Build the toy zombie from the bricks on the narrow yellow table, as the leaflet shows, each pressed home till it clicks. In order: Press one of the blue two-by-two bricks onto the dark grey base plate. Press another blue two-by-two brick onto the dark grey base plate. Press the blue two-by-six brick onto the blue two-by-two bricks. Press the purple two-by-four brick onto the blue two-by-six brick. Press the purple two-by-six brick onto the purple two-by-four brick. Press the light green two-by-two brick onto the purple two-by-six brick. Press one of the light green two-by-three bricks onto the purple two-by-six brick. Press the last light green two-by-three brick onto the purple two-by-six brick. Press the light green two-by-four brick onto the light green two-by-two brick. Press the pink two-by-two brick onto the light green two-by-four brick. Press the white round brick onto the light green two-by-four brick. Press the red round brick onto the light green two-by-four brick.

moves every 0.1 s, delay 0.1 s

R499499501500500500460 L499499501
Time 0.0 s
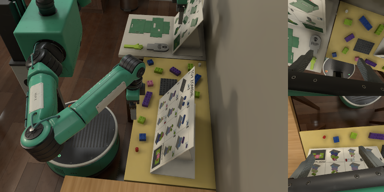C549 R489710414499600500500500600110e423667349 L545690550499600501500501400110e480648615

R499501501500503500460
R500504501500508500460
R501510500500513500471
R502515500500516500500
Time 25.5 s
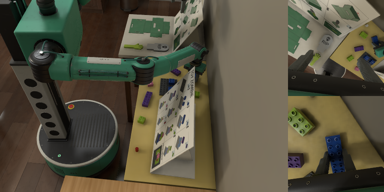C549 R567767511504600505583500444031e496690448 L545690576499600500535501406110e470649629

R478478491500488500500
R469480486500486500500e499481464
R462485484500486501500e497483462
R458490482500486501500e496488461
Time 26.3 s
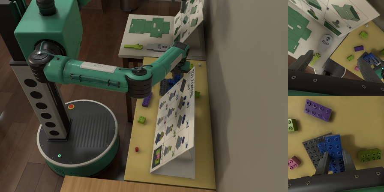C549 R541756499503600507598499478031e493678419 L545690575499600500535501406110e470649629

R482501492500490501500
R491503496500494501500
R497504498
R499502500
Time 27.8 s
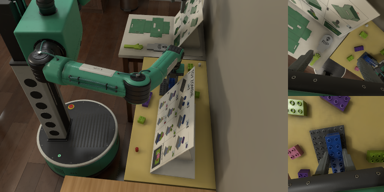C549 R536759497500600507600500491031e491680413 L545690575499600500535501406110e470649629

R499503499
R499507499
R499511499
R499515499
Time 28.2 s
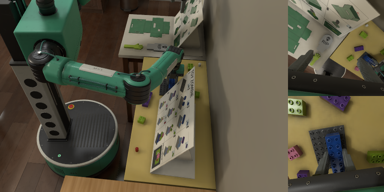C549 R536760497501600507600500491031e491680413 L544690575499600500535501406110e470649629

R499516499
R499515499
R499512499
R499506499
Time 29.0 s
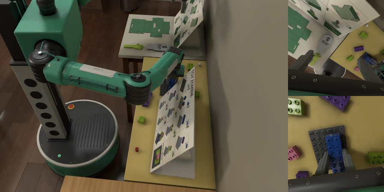C549 R536761497500600507600500491031e491681413 L545690575499600500535501406110e471649629

hold
hold
hold
R499499499500500500521
hold
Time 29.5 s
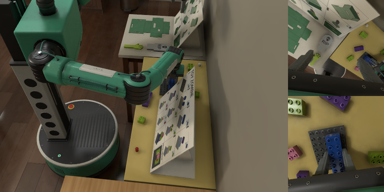C549 R536761497500600507600500491031e491681413 L545690576499600500535501406110e470649629

hold
hold
R499495500
R499486500
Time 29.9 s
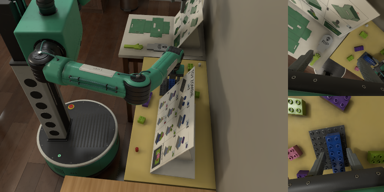C549 R535761497500600507600500491052e491681413 L545690575499600500535501406110e470649629

R499481502500498500500
R501482507499493499500
R503487515499488500500
R505492523499484500500
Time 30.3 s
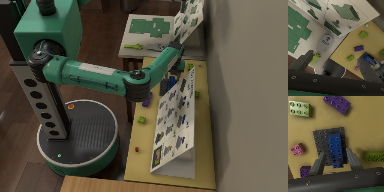C549 R536754499501600506600500498052e492678414 L544690575499600500535501406110e470649629

R506496529498482500500
R507498530498481499500
R507499530498481499500
R507500530498482499500
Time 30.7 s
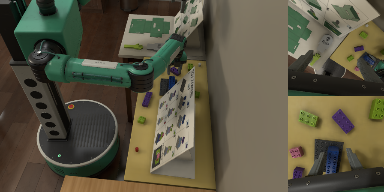C549 R539753511499600504597500524052e495678426 L545690576499600500535501406110e470649629

R507502530499482499500
R507506529499481499500
R507510524499481499500
R505514518498481499500
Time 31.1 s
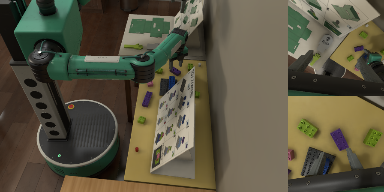C549 R542755524499600502587500549052e496680441 L545690576499600500535501406110e470649629

R503514511498483499500
R501511505499485499500
R500507500500490499500
R499503499500495499500
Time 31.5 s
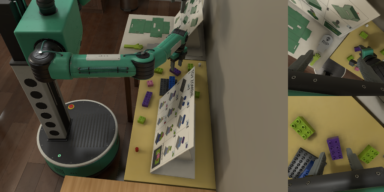C549 R543761528499600500573501568052e496684449 L545690576499600500535501406110e470649629

hold
hold
R499498499
R498502499
R498510499
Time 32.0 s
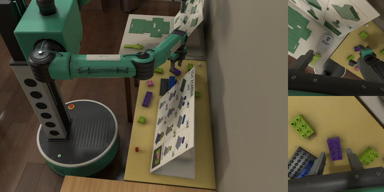C549 R543761528500600500571500570052e496684449 L545690576499600500535501406110e470649629

R497515499
R498515499
R499511499
R499505499
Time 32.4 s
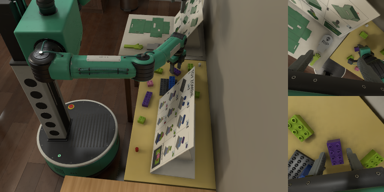C549 R543766528500600500571500570052e496687450 L545690576499600500535501406110e470649629

hold
hold
R499498499500500500460
R499499499500500500460
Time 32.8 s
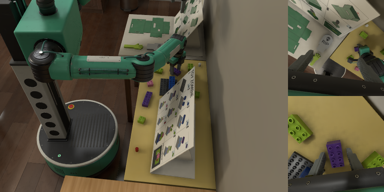C549 R543768528500600500571500570052e496688450 L545690576499600500535501406110e470649629

R499499499500500500460
R499499499501500500469
hold
R499495499
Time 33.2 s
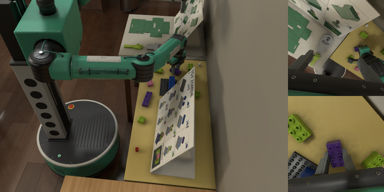C549 R543768528500600500571500570030e496688450 L545690576499600500535501406110e470649629

R498490500
R498482499500506500500
R498476496500514500500e501484498
R497472491500518500500e501481492
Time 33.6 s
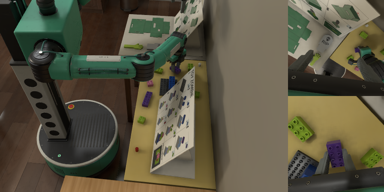C549 R543763528500600500575500566030e496686449 L545690576499600500535501406110e470649629

R496471485500518500500
R493476478500518500500
R492481473500518500500
R491489469501518500500
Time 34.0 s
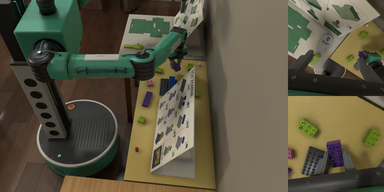C549 R541753521500600500590500544030e496678442 L545690576499600500535501406110e470649629

R491494467501518500500
R492498467500518500500
R492499467500518500500
R492501469500518501500
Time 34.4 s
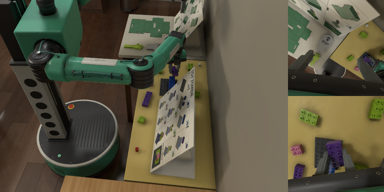C549 R538750508501600500598499519030e495675428 L545690575499600500535501406110e470649629

R492502472500517501500
R494503479500515500500
R496503486500513500500
R497503493500508500500
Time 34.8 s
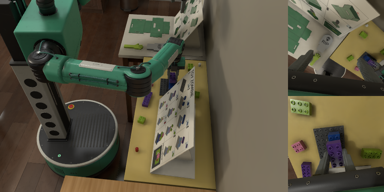C549 R536752498500600500600500495030e493674417 L545690575499600500535501406110e470649629

R498503498
R499502500
R499502500
hold
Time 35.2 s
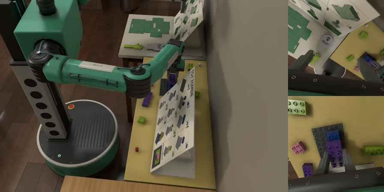C549 R536753497500600500600500490030e492675416 L545690576499600500535501406110e470649629

hold
hold
R499501499
R499504499499500500500
R499505498
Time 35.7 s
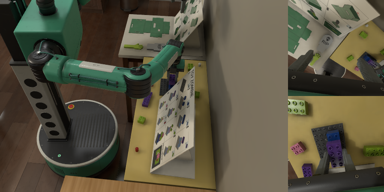C549 R535754497500600500600500490030e492675416 L545690575499600500535501406110e470649629

R499503499
R499502499
R499503500
R499507499
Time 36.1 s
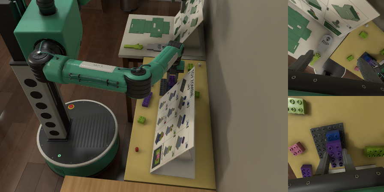C549 R535756497500600499600500490030e492676417 L545690575499600500535501406110e470649629

R499512499
R499516499
R500518499
R499518499
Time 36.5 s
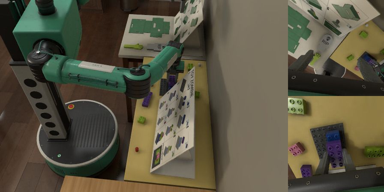C549 R535756497500600499600500490031e492677417 L544690575499600500535501406110e471649629

R499517499
R499510499
R499497499
R499494499
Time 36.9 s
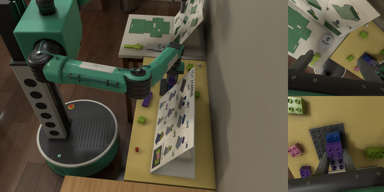C549 R535758497500600499600500490031e493678417 L545690576499600500535501406110e471649629

hold
hold
hold
hold
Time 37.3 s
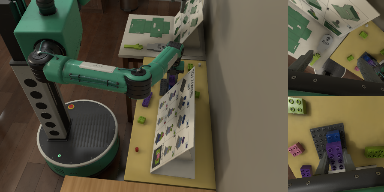C549 R535756497500600499600500490031e492677417 L544690576499600500535501406110e470649629

R499500500
R499501500
R499502500
hold
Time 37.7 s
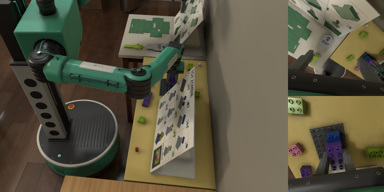C549 R535757497500600499600500490031e492677417 L545690576499600500535501406110e470649629

hold
R499500499
hold
hold
hold
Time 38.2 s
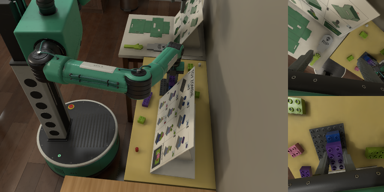C549 R535758497500600499600500490031e492677417 L545690575499600500535501406110e470649629

R499500500
hold
R500500499
hold
hold
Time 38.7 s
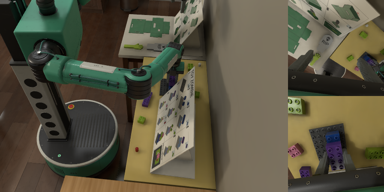C549 R536758497500600499600500490031e493677417 L545690576499600500535501406110e470649629

hold
R499499500500500500510
hold
hold
hold
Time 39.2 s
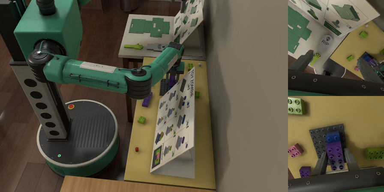C549 R536758497500600499600500490041e493678417 L545690576499600500535501406110e470649629

R499497499
R499492499
R499490499
hold
hold
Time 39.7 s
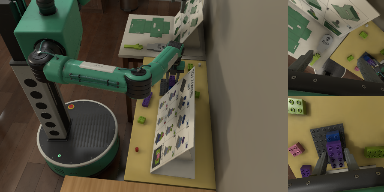C549 R536756497500600499600500490041e492676417 L545690575499600500535501406110e470649629

hold
hold
R499499500500500500460
hold
hold
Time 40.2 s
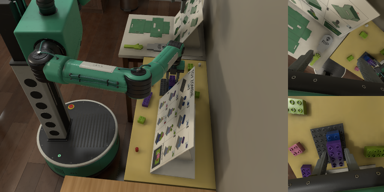C549 R536755497500600499600500490040e492676417 L545690575499600500535501406110e470649629

R499499499
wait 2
R499505499
R499511499
R499514499
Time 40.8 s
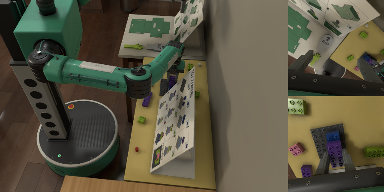C549 R536756497500600499600500490030e492676417 L544690575499600500535501406110e470649629

R499517499
R499517499
R499512499
R499503499
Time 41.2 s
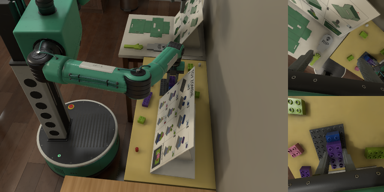C549 R536757497500600499600500490031e493678417 L544690575499600500535501406110e471649629

R498495499
R498494499
R498494499
hold
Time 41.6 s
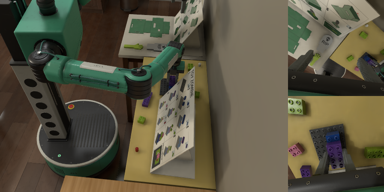C549 R536756497500600499600500490031e493677417 L545690575499600500535501406110e471649629

hold
hold
R500502500
R499504500
R499503499
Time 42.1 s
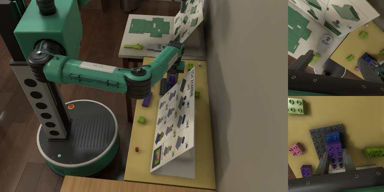C549 R536756497500600499600500490031e493677417 L545690576499600500535501406110e470649629

R499501499
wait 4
R499500500
hold
hold
hold
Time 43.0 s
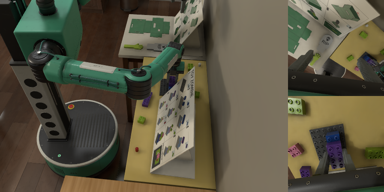C549 R536757497500600499600500490031e493678417 L545690575499600500535501406110e470649629

R499500500500500500521
hold
hold
hold
R499494499e500496501
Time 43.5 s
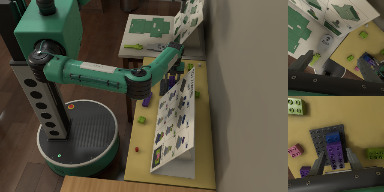C549 R536758497500600499600500490052e493678417 L545690576499600500535501406110e470649629

R499484499e500491501
R495478497500501500500e498487496
R488478493500502500500
R478483485500503500500
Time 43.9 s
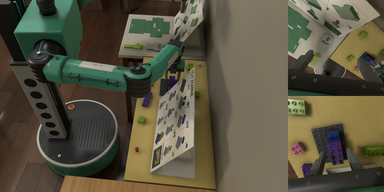C549 R535753497500600499599500490052e492674416 L545690576499600500535501406110e470649629

R468487478500504500500
R461495474501505500500
R459505473501505500500
R460514473500505500500
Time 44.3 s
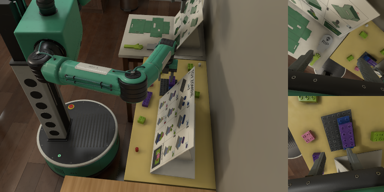C549 R524747489500600499599500484052e488670405 L545690575499600500535501406110e470649629

R462521474500505501500
R465523477500505501500
R470522480500505500500
R477517486500504500500
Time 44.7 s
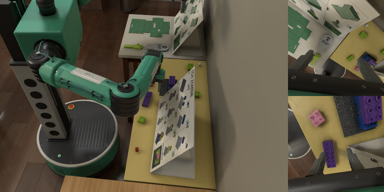C549 R508755478500600500597500477052e481673392 L545690575499600500535501406110e470649629

R485512490500504501500
R492506495
R496502498500501500500
hold
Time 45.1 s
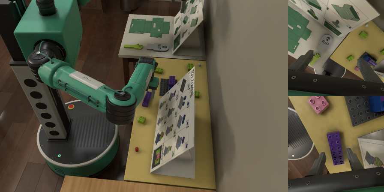C549 R501760473500600500596500472052e478676387 L545690575499600500535501406110e470649629

hold
hold
R501507500e502501502
R502514500
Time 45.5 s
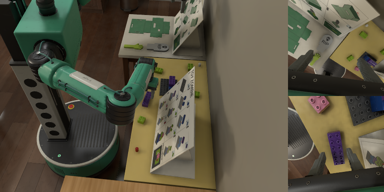C549 R501761473500600500596500472052e478676387 L545690575499600500535501406110e470649629

R501516500
R500513500
hold
R499502499
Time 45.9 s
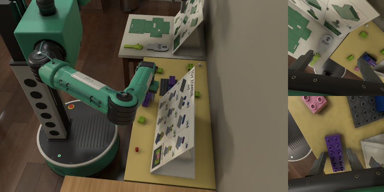C549 R502767474500600500596500472052e479679388 L545690575499600500535501406110e470649629

hold
hold
R500499500500500500460
R500499500500500500460
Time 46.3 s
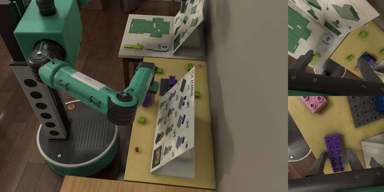C549 R502767473500600500596500472051e479679388 L545690575499600500535501406110e470649629

R499499500500500500460
R499499500500500500490
R499498500500500500490
R500493500500500500490
R501486502
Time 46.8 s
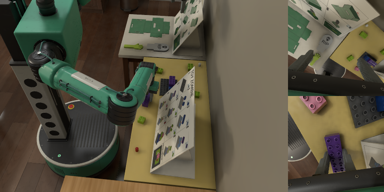C549 R502767473500600500596500472031e479679388 L545690575499600500535501406110e470649629

R506477505500498500500
R512471509500496500500
R520468514500496500500
R526469518500496500500
